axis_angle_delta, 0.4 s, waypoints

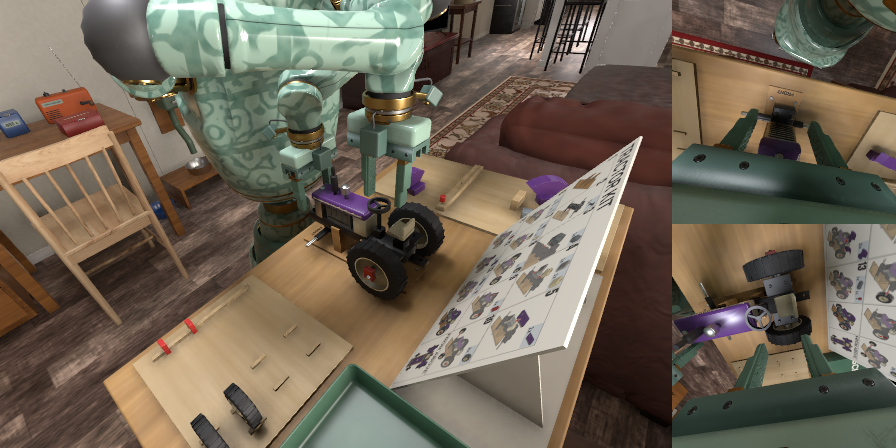R 516 -67 205, 2 -8 -100, 98 18 0, 47. L 316 -71 112, 0 -1 -100, -17 99 -1, 70. Base. Camera 829 -388 498, -64 45 -61, 63 77 -9

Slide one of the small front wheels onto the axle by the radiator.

right position: 1.5 -9.8 -3.3; rotation: -0.98 -0.18 -0.09 4.5; gripper: 5.9
left position: 2.1 1.8 5.6; rotation: 0.01 0.00 -1.00 21.7
base: 0.0 0.0 0.0
